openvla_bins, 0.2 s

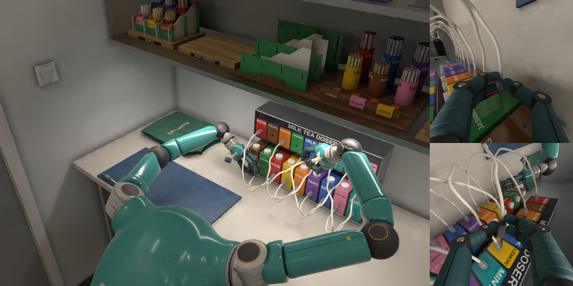R 334 64 1381, -31 18 93, -37 -93 6, 8, tips 0 -12 144, 12 12 146, -12 14 147. L 171 129 1631, 62 79 -4, -44 39 81, 6, tips 0 10 143, 12 -11 146, -12 -14 147. Base. Camera 1060, 0 -83 -55

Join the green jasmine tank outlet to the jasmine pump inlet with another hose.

128 128 128 128 128 128 0 128 128 128 128 128 128 128 128 128 133 125 133 128 128 128 0 128 122 122 128 134 124 128 134 123 128 128 128
